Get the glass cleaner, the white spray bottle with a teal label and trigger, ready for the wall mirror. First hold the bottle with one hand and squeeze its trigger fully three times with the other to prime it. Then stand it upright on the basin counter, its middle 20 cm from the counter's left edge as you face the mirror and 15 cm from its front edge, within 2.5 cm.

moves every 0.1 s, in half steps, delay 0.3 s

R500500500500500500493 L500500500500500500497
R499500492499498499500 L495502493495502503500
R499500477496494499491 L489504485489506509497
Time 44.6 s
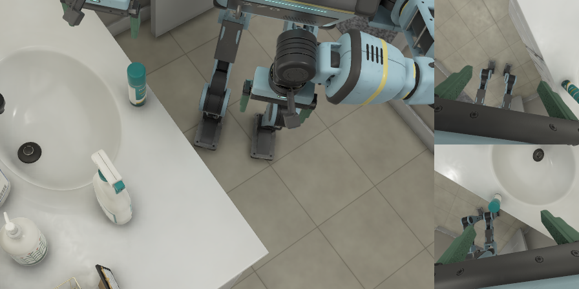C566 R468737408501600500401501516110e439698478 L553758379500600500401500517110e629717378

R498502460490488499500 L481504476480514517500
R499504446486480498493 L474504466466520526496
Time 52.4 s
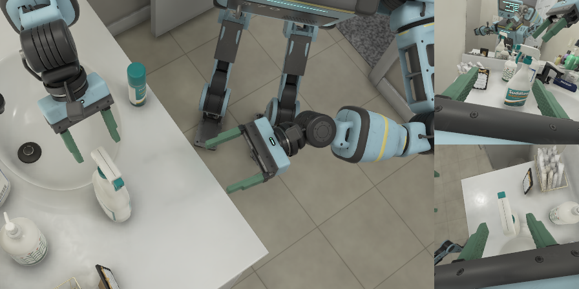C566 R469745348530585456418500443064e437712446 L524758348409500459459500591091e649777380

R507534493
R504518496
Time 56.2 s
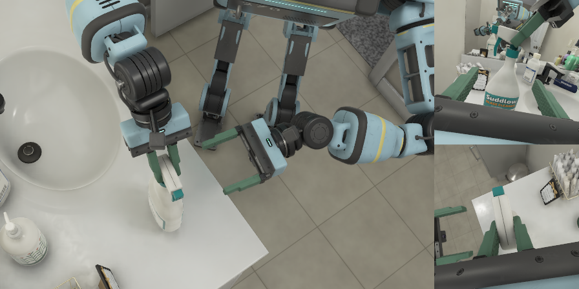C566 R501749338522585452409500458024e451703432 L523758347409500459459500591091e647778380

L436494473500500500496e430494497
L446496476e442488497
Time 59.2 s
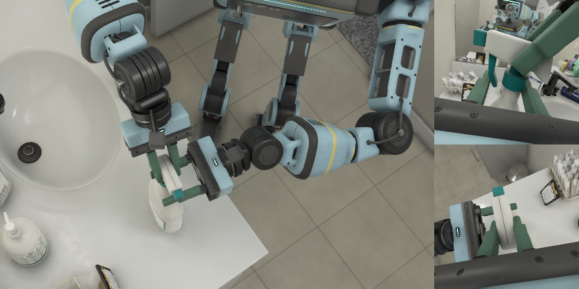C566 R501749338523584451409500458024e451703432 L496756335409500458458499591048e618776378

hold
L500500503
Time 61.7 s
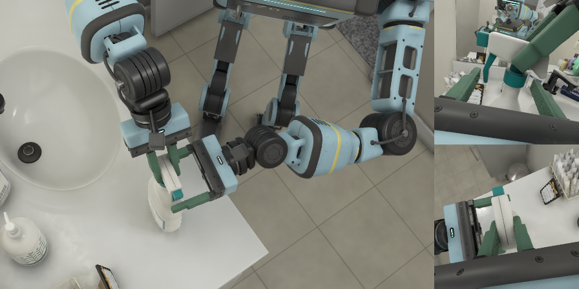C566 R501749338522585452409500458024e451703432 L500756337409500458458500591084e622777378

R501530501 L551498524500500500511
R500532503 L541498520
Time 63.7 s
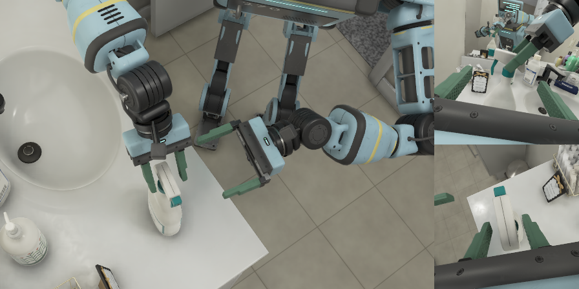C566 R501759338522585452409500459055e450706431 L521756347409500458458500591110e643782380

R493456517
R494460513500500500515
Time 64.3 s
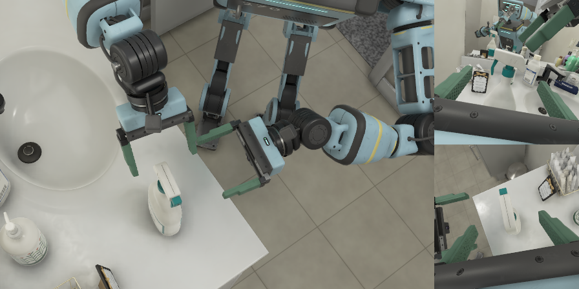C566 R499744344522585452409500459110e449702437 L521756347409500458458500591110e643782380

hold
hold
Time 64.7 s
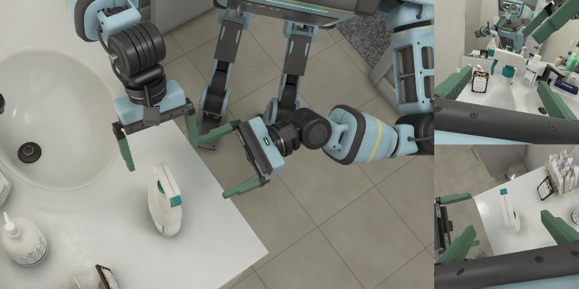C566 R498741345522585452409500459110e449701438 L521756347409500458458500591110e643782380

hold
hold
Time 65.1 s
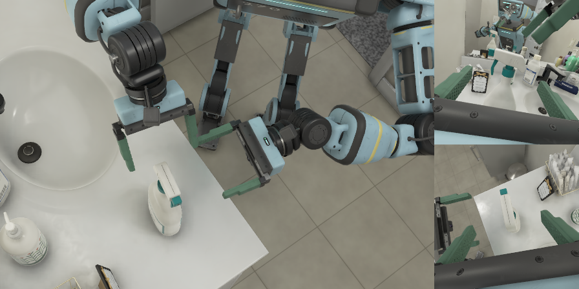C566 R498741345522585452409500459110e449701438 L521756347409500458458500591110e643782380

hold
hold
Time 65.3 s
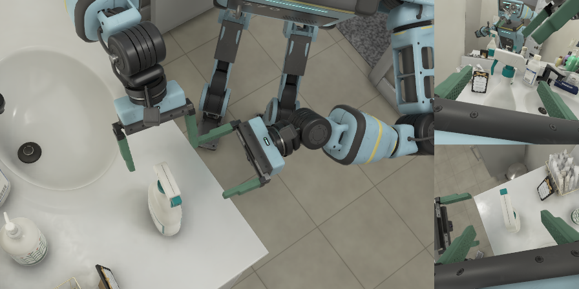C566 R498741345522585452409500459110e449701438 L521756347409500458458500591110e643782380

done
